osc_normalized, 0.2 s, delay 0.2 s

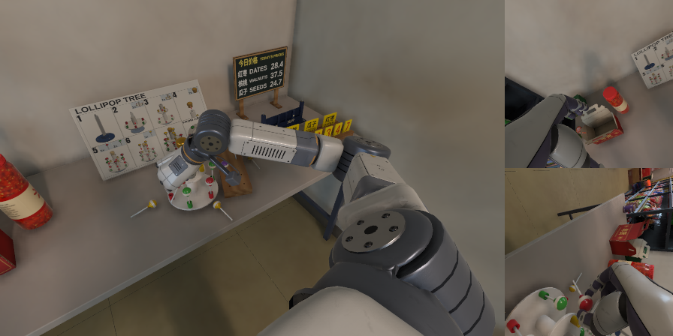R 556 -278 172, 55 -29 -78, 18 96 -23, 10, tips 15 30 124, 15 66 125, 6 44 63, -10 42 56, -22 41 51. L 623 80 547, 0 0 -100, -100 0 0, 96, tips 15 12 123, 21 -106 124, 4 -106 125, -13 -107 122, -28 -104 102. Base. Head -48 42. Camera 106 -63 631, 50 -56 -66, -75 -66 0

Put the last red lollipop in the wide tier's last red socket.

[0.070, 0.017, 0.000, -0.122, 0.015, 0.199, 1.00, 0.000, 0.000, 0.000, 0.000, 0.000, 0.000, 0.000, 0.000, 0.000, 0.000, 0.000, 0.000, 0.000, 0.000, 0.000, 0.000, 0.000, 0.000, 0.000, 0.000, 0.000, -1.00, 0.000, 0.000, 0.000, 0.000, 0.000, 0.000, 0.000, 0.000, 0.000, 0.000, 0.000, 0.000, 0.000, 0.000, 0.000, 0.000, 0.000, 0.000, 0.000, 0.000]
